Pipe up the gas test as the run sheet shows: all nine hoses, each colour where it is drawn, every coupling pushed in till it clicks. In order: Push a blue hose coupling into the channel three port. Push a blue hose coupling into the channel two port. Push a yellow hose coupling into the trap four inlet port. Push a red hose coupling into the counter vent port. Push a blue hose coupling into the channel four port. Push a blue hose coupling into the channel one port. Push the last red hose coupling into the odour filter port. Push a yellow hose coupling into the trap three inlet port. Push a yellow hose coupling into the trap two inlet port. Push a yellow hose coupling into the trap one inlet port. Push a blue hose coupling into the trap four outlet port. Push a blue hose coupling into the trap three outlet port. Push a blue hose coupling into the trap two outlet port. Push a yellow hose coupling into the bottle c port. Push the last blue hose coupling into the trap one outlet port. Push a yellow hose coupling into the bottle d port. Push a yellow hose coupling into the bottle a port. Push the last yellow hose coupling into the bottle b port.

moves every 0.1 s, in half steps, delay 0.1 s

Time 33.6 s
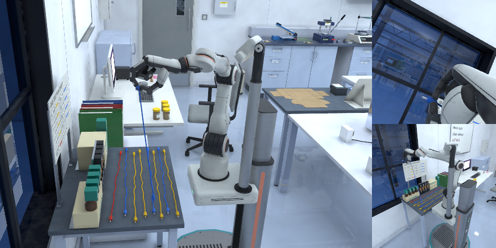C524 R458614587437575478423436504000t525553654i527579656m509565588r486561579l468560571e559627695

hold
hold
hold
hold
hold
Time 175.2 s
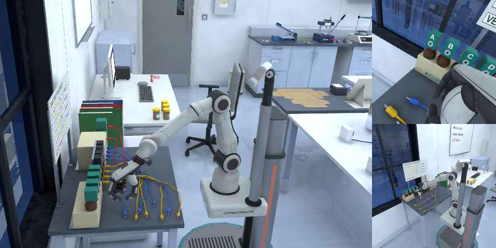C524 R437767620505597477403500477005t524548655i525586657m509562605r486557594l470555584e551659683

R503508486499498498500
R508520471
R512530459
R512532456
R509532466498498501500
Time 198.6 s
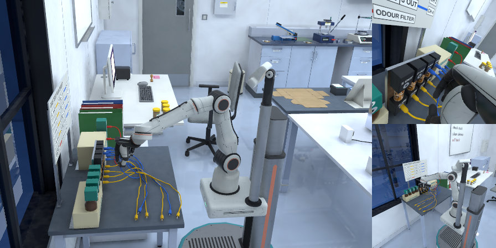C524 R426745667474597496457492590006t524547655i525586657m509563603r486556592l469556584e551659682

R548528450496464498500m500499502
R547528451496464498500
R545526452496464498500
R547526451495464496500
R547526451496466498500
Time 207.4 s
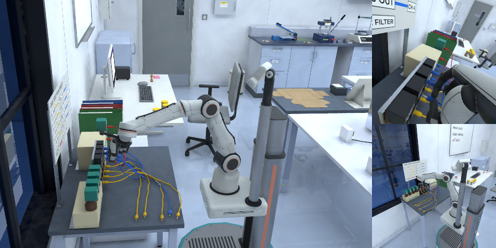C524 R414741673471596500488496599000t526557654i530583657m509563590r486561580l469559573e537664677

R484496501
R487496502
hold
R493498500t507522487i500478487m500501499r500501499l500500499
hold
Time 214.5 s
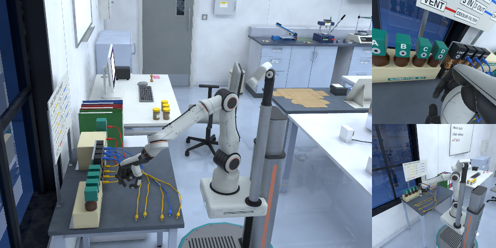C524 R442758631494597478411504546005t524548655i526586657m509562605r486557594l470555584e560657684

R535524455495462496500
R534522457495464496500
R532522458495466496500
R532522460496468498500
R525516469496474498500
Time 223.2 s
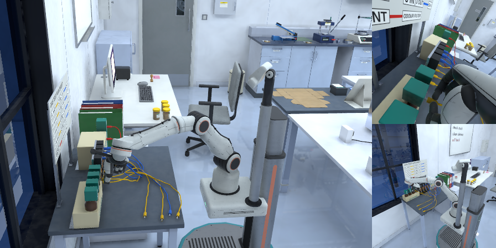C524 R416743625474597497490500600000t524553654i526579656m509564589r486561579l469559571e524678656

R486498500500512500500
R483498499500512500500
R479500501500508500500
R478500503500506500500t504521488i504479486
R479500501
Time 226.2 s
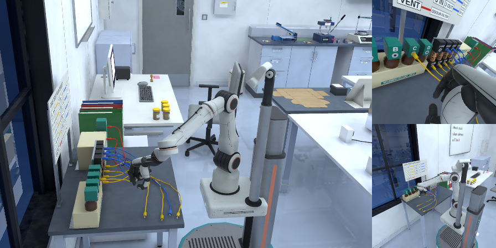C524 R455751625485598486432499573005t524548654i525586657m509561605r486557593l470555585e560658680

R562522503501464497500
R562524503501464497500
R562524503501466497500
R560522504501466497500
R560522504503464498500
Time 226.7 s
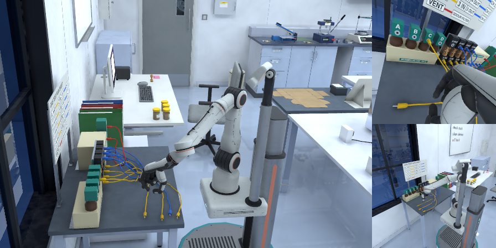C524 R470758625491598485413499549005t524548654i525586657m509561605r486557593l470555585e573657693

R562524503503464498500
R562524503501466497500
R559522502501466497500
R554520503502468499500
R542516502502476499500
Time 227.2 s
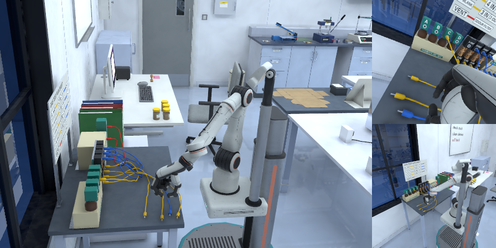C524 R487764625497599485402499517005t524548654i525586657m509561605r486557593l470555585e583659706

R529512500501484497500
R514504500499492498500
R504500502499498498500
hold
hold
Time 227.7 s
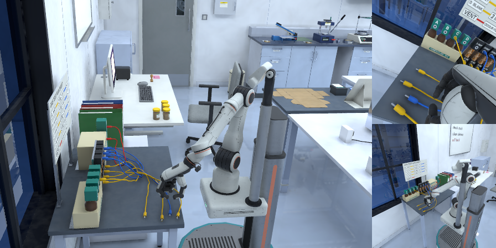C524 R494767625499599486400499504005t524548654i525586657m509561605r486557593l470555585e586660712

hold
hold
R498500501
hold
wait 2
R500508486496498501500
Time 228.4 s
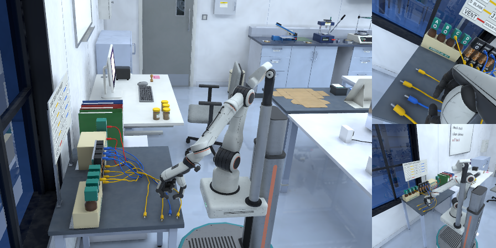C524 R494767625499599486400500504005t524548654i525586657m509561605r486557593l470555585e586660711

R499520469493498500500
R497530459490500499500
R498532456486500500500
R500534467488498500500
R500534481
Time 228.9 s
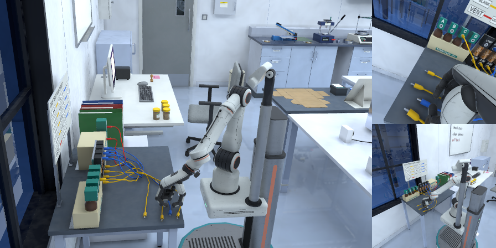C524 R494774615500597478400500503005t524548654i525586657m509561605r486557593l470555585e581658705

R500528493496500501500
R502520499
R501510502
hold
hold
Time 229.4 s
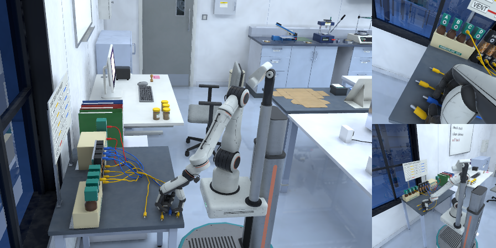C524 R494779613500597475400500503005t524548654i525586656m509561605r486557593l470555585e577657700

hold
Rt501499501
Rt500502500i500497500
Rt500504500i500495500
hold
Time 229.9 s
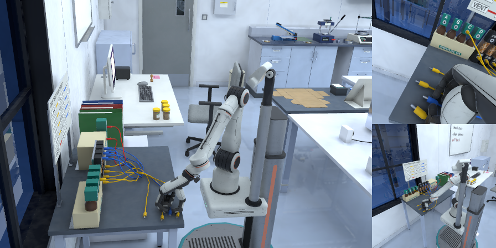C524 R494779613500597475400500503003t524549654i525585657m509561605r486557593l470555585e577657700

Rt500503500i501495500
Rt501502499i501496498
Rt501511495i502488494m500500497r500501497l500501497
Rt503520490i504480489m500500495r500500496l501501496
R499500503t503522489i504479488r500500496l501501496
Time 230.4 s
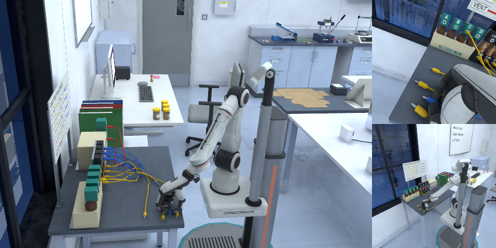C524 R494780613500597475400500503000t525552654i526581656m509562604r486557593l470555584e577657700

R499496503t503518491i504483490m500500495r500500496l501501496
R498480504t502515493i503486493m500500496r500500496
R494462506500504500500t501511495i502490495m500500496r500501496l500501497
R477454520501514502500m500500496r500501496l500501497
R455458534501526502500m500500496r500501496l500501497
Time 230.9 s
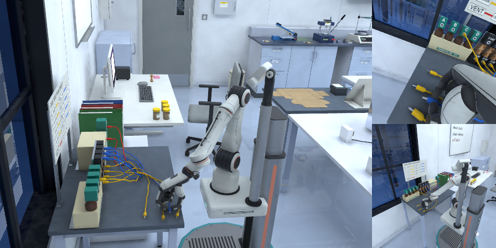C524 R493774614499597475400500505000t524552654i527580656m509562596r486558585l470558577e579658703

R443462544501532502500t502513494i502487493m500500496r499501496l500501497
R440466546501536502500t502516493i502485492m500501496l500501497
R440468546502536503500t502518491i503483490r499502498l500501498
R441470548503536505500t503520490i504481489m500502498
R441470548502538503500t504522488i505479487r500502499
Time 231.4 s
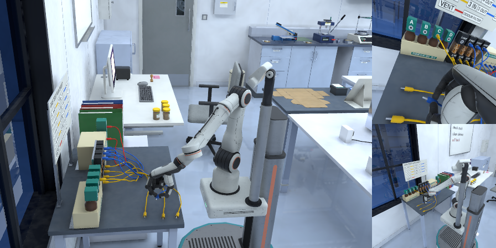C524 R477765626490597478406498535000t524553654i526580656m509563590r485560580l469559573e580658701

R441470545502538503500
R442470543503536505500
R443472544505536504500
R445472543505538504500
R446472542504538502500
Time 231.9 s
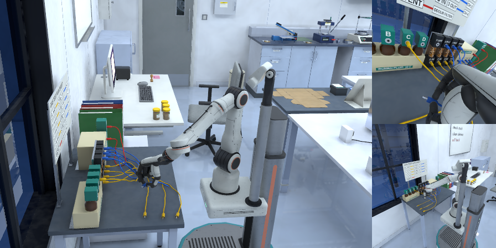C524 R462757637482597483422496562000t524553654i526580656m509564589r486561580l469559572e574657694

R445472540504536502500
R445474540505536504500
R447474539505538504500
R449474538504536502500
R449474538504536502500
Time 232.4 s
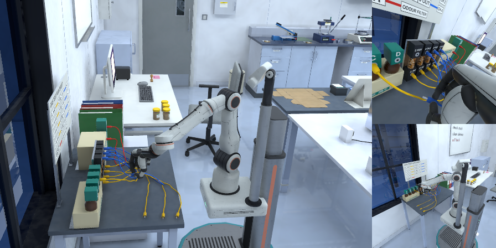C524 R446749650476597494450493586000t524553654i526580656m509564589r486561580l469559572e564657686

R450474540504536502500
R449476538504536502500
R446476535504534502500
R438480526504528502500
R434486516503520501500
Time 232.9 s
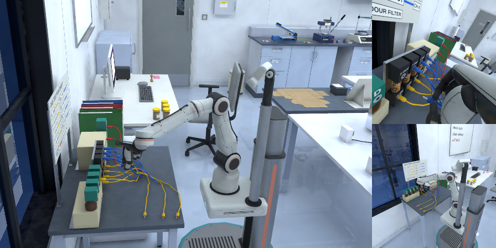C524 R432743660475597504481491598000t524553654i526580656m509564589r486561580l469559572e549660678

R442494507503510501500
R455498501501504502500
R478498500
hold
hold
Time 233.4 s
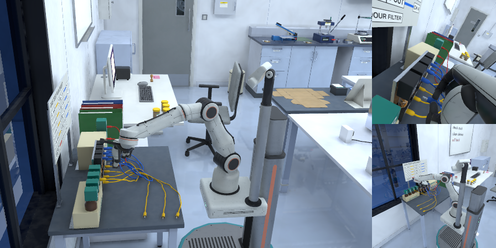C524 R420742661476597507488490599000t524553654i526580656m509564589r486561580l469559572e535666672

hold
R501498502
hold
hold
R504496502
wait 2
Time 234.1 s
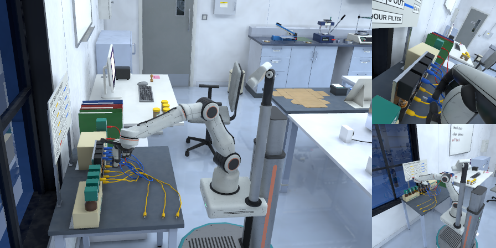C524 R420742661475597507488490599000t524553654i526580656m509564589r486561580l469559572e536665672

hold
R491498501503504501500
R481500500504508499500
R477502498506510498500
R477500498504508499500
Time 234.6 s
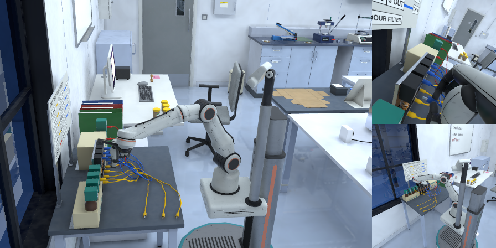C524 R418741661476596510492488599000t524553654i526580656m509564589r486561580l469559572e533667671

R480500499
R483500499
R486498500
R488496500
R494498502
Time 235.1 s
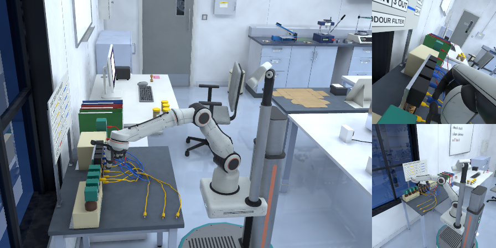C524 R412742661476596512495486599000t524553654i526580656m509564589r486561580l469559572e526672667

R496498501
hold
hold
R493500500
R488500500
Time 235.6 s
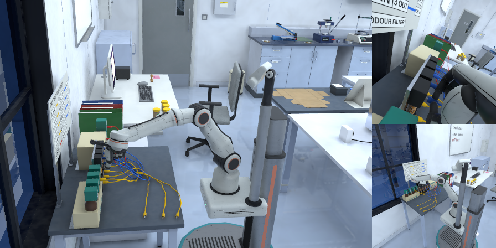C524 R412742661476596512495486599000t524553654i526580656m509564589r486561580l469559572e526672667

R486500500500504500500
R483498499500510500500
R479500497500510500500
R477500498
R480500499
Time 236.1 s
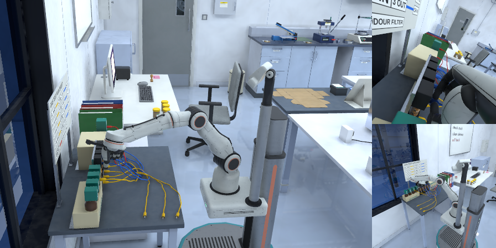C524 R409742660477596513501487599000t521554653i526580656m509564589r486561580l469559572e521676665

R480500499
R480500499
R483500499502498499500
hold
hold
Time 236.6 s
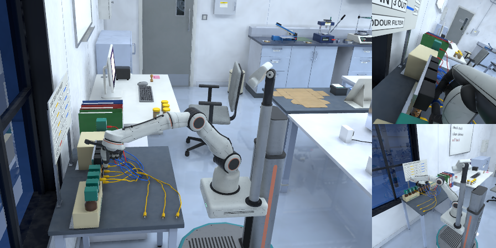C524 R408742660476596513501487599000t519554653i526580656m509564589r486561580l469559572e520677665

R490500499t504511495i502489494
R496500501t500499500i500499500
R499500503i500501500
R504500502501500497500t500498500i500501500
R507500503t501498500i500501500
R508496502t501497500i500502500
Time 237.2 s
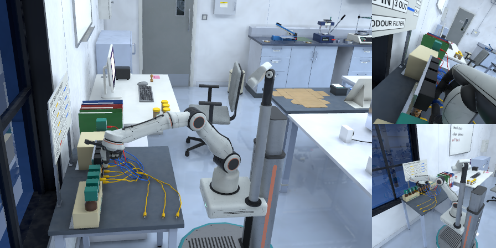C524 R408741660476596514501486599000t518552653i526582656m509564589r486561580l469559572e520676665

R512482500t500497500i499503500
R521470496500498500500
R543474489500490500500t502499501i500501500m500499505r500499502l501498503
R566488481499480498500t504499501m500498510r500499505l501497504
R579506475496472498500t504499501m500497511r500498505l501497508
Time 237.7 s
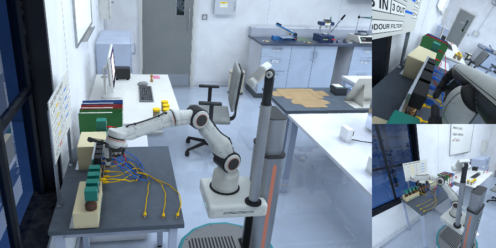C524 R413737658477596513497486599004t519549653i525586657m509564590r486560580l469559573e525672666

R586520470495468496500t503499501m500500504r500498509l500499505
R587528469497464495500m500500503l500500503
R586526468498464497500t501500500m500500503r500499506l501500502
R587528469497466495500t501500500m500499505r500500503l501500502
R587528469497466495500m500500503r500500502l501500502
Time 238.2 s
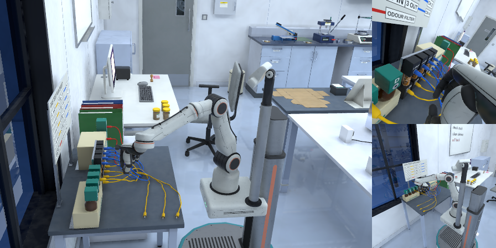C524 R433742650476597504470489595005t523547655i525586657m509561600r486557591l469556580e549660675

R585526469497466495500m500501503l500500503
R585526469496466493500
R586528470497464492500
R585528469498464494500
R585526469498464494500
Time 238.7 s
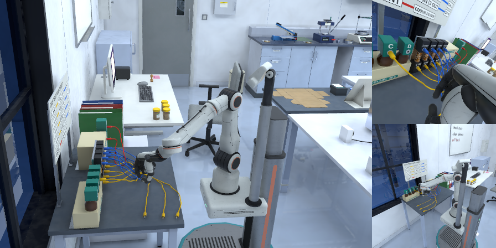C524 R459751639481598494438492578005t524547655i525586657m509562605r486557594l469556584e567657687

R583526470497466492500
R585528469497464492500
R584528467498464494500
R584528467498464494500
R583528465500464493500
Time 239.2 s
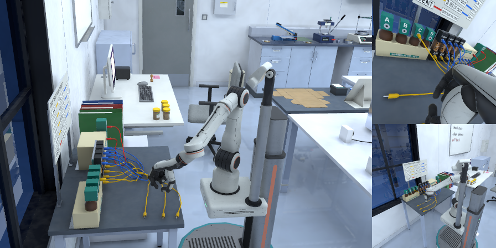C524 R482759630487599489415495553005t524547655i525586657m509562605r486557594l469556585e577657701

R579528468499466491500
R574526471499468491500
R557518477498474494500
R540510484499482496500
R518504491499490496500
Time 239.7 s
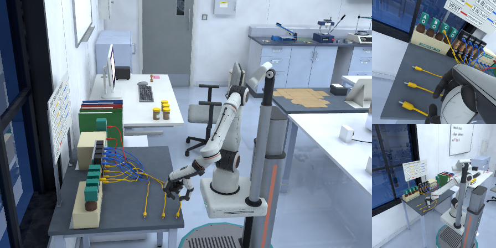C524 R503766621495599487403498525005t524547655i525586657m509562605r486557594l469556585e579659711

hold
R498498501
hold
hold
hold
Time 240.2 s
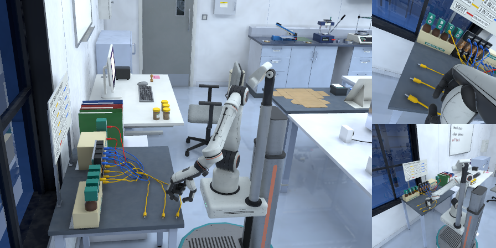C524 R506767620497599487402500521005t524547655i525586657m509562605r486557594l469556585e580659712

R498500501
R497500499
hold
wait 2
R497510488496500501500
R493520471492500503500
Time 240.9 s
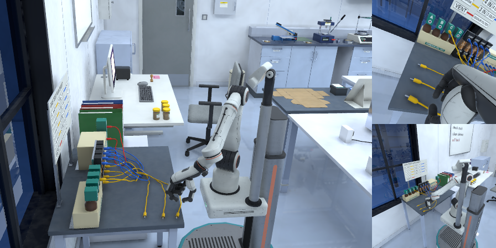C524 R505767620497599487402500521005t524547655i525586657m509562605r486557594l469556585e579659711

R491530461488500503500
R491532456485498503500
R493534467489498502500
R495532482494500502500
R498526494
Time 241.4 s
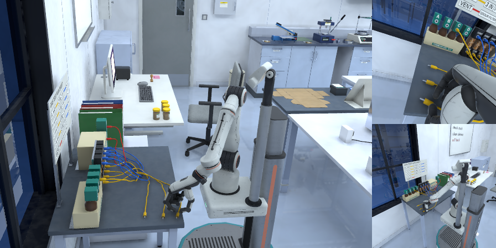C524 R503775610496597478402500520005t524547655i525586657m509562605r486557594l469556585e575657701

R500520500
R501510502498500501500
hold
hold
Rt500502500i500498500
Rt500504500i500495500
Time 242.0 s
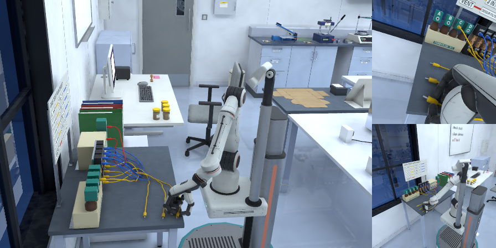C524 R503780608495597476402500520004t525548654i525586656m509562605r486557594l469556585e573657698

hold
Rt500503501i501496501
Rt500506497i501494496m500500498r500500498l501500499
Rt502514493i503486492m500500495r500500496l501501496
R499498503t503521488i504480487r500500496
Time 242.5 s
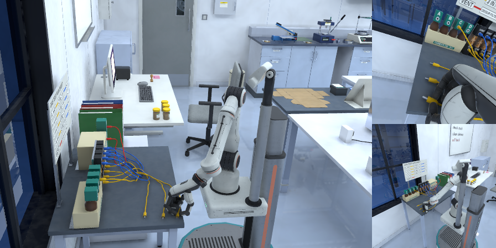C524 R503780608495597476402500520000t525552654i526581656m509562604r486557592l470556584e573657698

R498482504m500500495r500500496l501501496
R492464505500504500500t502517492i502484491m500500495r500500496l501501497
R471454514500514500500t502513495i502488494m500500496r500501496l501501497
R448454527499524498500t502509496i502491496m500500496r500501496l500501497
R432460535499532498500t502512494i502488494m500500496r500501496l500500497
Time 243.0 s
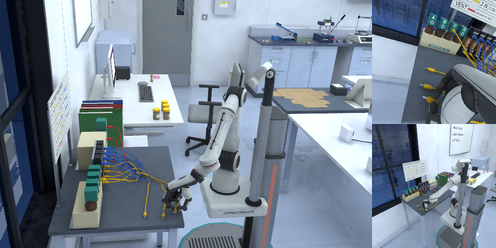C524 R499772611494597477404500527000t525553653i526580656m509562596r486558586l470558577e575657701

R426464536500534500500t501509496i501490495m500500496r499501496l500501497
R424466537500536500500t501512495i502488494m500500496r499501496l500501497
R425466539500536500500t502514493i503486492m500501497r499501497l500501497
R429468537500536500500t503516492i504484491m500502498r500502498
R429470534501536502500t503518490i504482489
